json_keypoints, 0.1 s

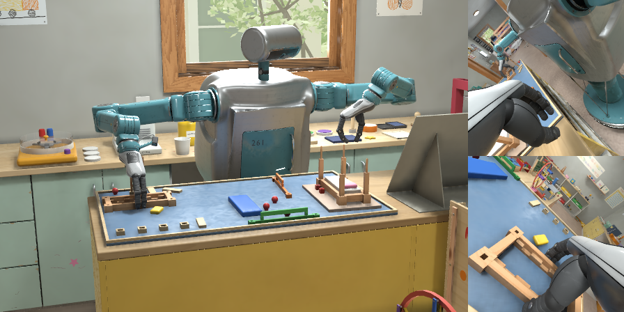R 388 -527 25, 0 0 -100, 99 -14 0, 80, tips 15 -1 124, 24 93 125, 7 95 125. L 338 224 121, 0 0 -100, 23 97 0, 22, tips 15 -28 124, 23 -65 125, 6 -65 125. Base. Camera 2159 -974 591, -89 38 -24, 39 92 -1
{"right": {"points": [388.8, -526.7, 145.3, 338.8, -519.8, 25.5, 437.6, -534.1, 25.1], "thumb": [15.2, -0.9, 124.0], "index": [24.0, 93.3, 125.3], "middle": [6.7, 94.7, 125.4]}, "left": {"points": [337.9, 223.9, 240.5, 342.8, 244.0, 120.5, 333.0, 203.1, 120.6], "thumb": [15.3, -28.3, 124.4], "index": [23.5, -65.4, 125.2], "middle": [6.5, -65.3, 125.0]}, "base": [0.0, 0.0, 0.000]}

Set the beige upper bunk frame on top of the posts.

{"right": {"points": [388.7, -526.6, 145.8, 346.7, -520.9, 26.0, 429.6, -532.8, 25.6], "thumb": [15.2, 13.1, 125.0], "index": [23.0, 90.3, 126.3], "middle": [6.6, 88.7, 125.4]}, "left": {"points": [337.9, 224.0, 240.5, 342.8, 244.2, 120.5, 332.9, 202.9, 120.6], "thumb": [15.4, -28.1, 124.4], "index": [23.5, -64.8, 125.7], "middle": [6.5, -65.5, 124.9]}, "base": [-0.1, -0.1, 0.000]}
